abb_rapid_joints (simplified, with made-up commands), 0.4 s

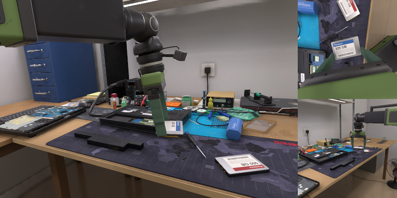R joints 59 145 -8 -86 60, 376 -602 95, -8 -13 -99, -88 47 1, 99. Torso joints 598. Camera -52 -419 272, 92 -31 -22, -33 -94 -5
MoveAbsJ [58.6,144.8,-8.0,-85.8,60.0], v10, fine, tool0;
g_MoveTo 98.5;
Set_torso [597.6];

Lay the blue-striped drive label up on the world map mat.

MoveAbsJ [58.7,145.1,-7.8,-85.9,59.8], v80, fine, tool0;
g_MoveTo 87.0;
Set_torso [569.7];
